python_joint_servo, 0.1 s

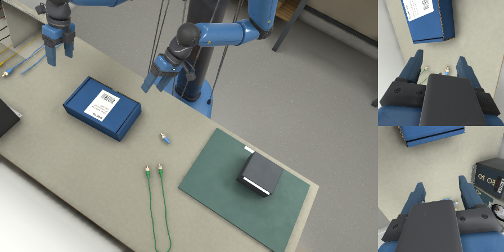R joints -1 2 118 4 -99 -99, 505 -191 980, 36 8 -93, 91 18 37, 70. L joints -23 -29 137 -6 -73 -81, 366 120 970, 57 -13 -81, -79 19 -59, 70. Torso joints 757. Base. Camera 758 469 1754, -41 -18 -89, -62 77 13
right.servo_j([-0.021, 0.037, 2.060, 0.071, -1.722, -1.727])
right.gripper.move(0.070)
left.servo_j([-0.395, -0.500, 2.394, -0.104, -1.273, -1.409])
left.gripper.move(0.070)
torso.move(0.757)
base.move(0.000, 0.000, 0.000)

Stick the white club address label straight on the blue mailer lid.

finish()
